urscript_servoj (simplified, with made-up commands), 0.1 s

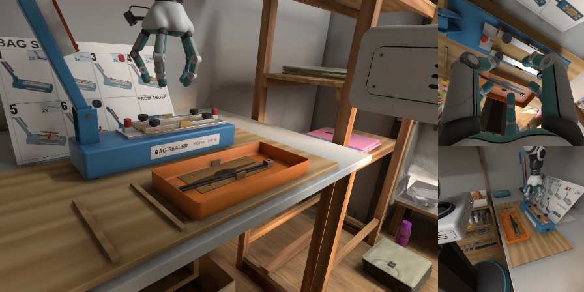R joints -21 31 99 0 49 136, 577 195 202, 1 0 -100, -42 -91 -1, 73, tips 0 -45 146, 42 -14 146, 26 36 147, -26 36 146, -42 -14 147. Torso joints 785. Base. Camera 33 494 264, 72 -61 -33, -63 -78 6
servoj([-0.3585, 0.5372, 1.7338, 0.0019, 0.8608, 2.3669])
rq_move(138)
set_thumb([0.000, -0.045, 0.146])
set_index([0.042, -0.014, 0.146])
set_middle([0.026, 0.036, 0.147])
set_ring([-0.026, 0.036, 0.146])
set_little([-0.042, -0.014, 0.147])
set_torso([0.785])
set_base([0.000, 0.000, 0.0000])

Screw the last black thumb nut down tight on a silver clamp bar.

servoj([-0.3335, 0.3992, 1.8677, -0.0024, 0.8758, 2.1750])
rq_move(126)
set_thumb([0.000, -0.048, 0.146])
set_index([0.046, -0.015, 0.146])
set_middle([0.028, 0.039, 0.146])
set_ring([-0.028, 0.039, 0.146])
set_little([-0.045, -0.015, 0.146])
